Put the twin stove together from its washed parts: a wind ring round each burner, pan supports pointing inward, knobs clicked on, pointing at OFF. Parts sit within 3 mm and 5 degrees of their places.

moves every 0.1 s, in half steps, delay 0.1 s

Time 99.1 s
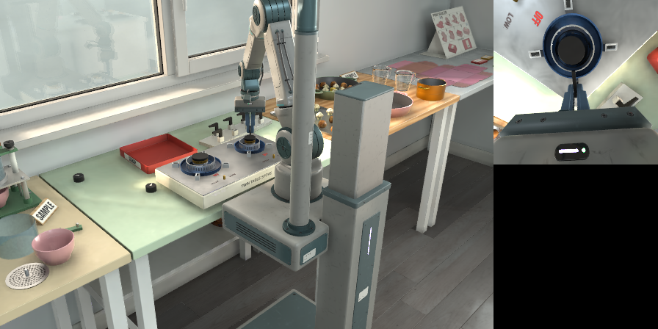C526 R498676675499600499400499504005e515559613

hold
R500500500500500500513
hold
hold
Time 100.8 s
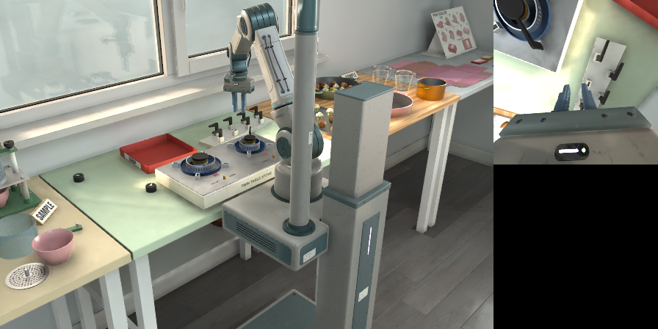C526 R486666708500600499409500542022e503571630

R463536605500538500500
R463544598503534500500
R470542575503526500500
R481532551503518500500
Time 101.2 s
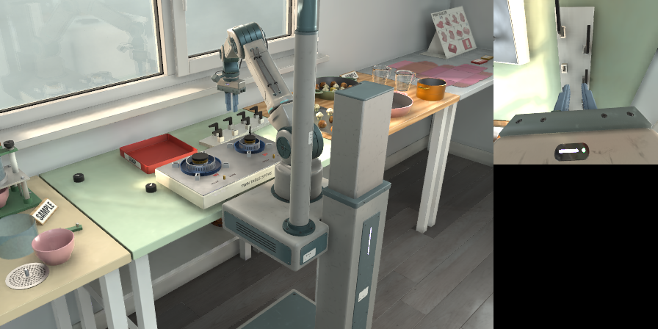C526 R478674727500600500421500562022e496588646

R493518525
hold
hold
R498500499
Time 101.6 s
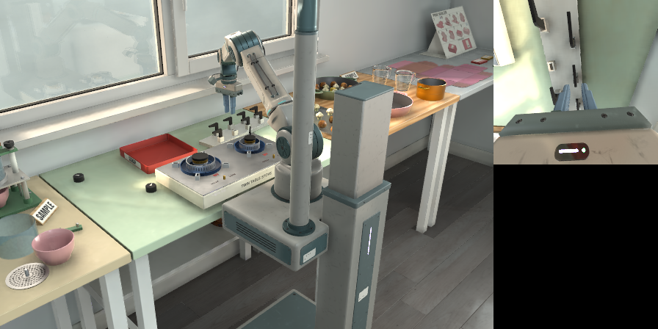C526 R477676730500600500424500565022e495592648

hold
R500514500
R503524500
R501532498
